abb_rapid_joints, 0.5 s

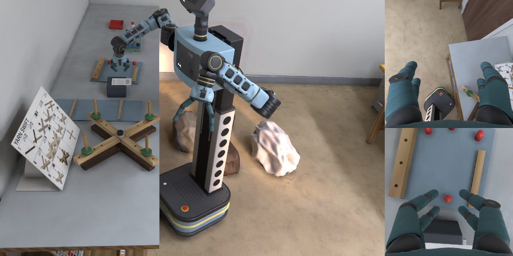R joints 93 118 -116 122 -125 85 33, 215 -570 99, -18 -38 -91, -92 38 2, 37, tips 19 -26 131, 19 26 131, -19 27 131, -19 -26 131. L joints 135 90 -94 114 -97 110 -23, 401 470 436, 42 24 -88, 73 -67 16, 112, tips 19 66 131, 19 -66 131, -19 -66 131, -19 66 131. Torso joints 752. Base. Camera 1019 1271 1196, -48 -63 -61, -83 56 7
T_ROB_R: MoveAbsJ [93.0,117.7,-115.7,121.7,-125.0,85.3,33.2], vmax, fine, tool0;
T_ROB_R: g_MoveTo 36.5;
T_ROB_R: Set_thumb [18.7,-26.4,131.3];
T_ROB_R: Set_index [18.6,26.4,131.3];
T_ROB_R: Set_middle [-18.6,26.6,131.3];
T_ROB_R: Set_ring [-18.6,-26.3,130.9];
T_ROB_L: MoveAbsJ [134.9,90.4,-93.7,113.6,-97.2,109.8,-23.3], vmax, fine, tool0;
T_ROB_L: g_MoveTo 111.7;
T_ROB_L: Set_thumb [18.6,66.1,131.0];
T_ROB_L: Set_index [18.6,-66.1,131.1];
T_ROB_L: Set_middle [-18.6,-66.1,131.1];
T_ROB_L: Set_ring [-18.6,66.1,131.0];
Set_torso [752.3];
Set_base [0.0,0.0,0.0];

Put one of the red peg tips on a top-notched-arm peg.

T_ROB_R: MoveAbsJ [92.9,118.5,-119.9,117.8,-128.5,77.4,29.1], vmax, fine, tool0;
T_ROB_R: g_MoveTo 36.7;
T_ROB_R: Set_thumb [18.7,-25.6,131.1];
T_ROB_R: Set_index [18.6,26.9,131.6];
T_ROB_R: Set_middle [-18.6,26.5,131.4];
T_ROB_R: Set_ring [-18.6,-25.5,131.3];
T_ROB_L: MoveAbsJ [134.9,90.4,-93.7,113.6,-97.2,109.7,-23.3], vmax, fine, tool0;
Set_base [0.1,-0.1,0.0];
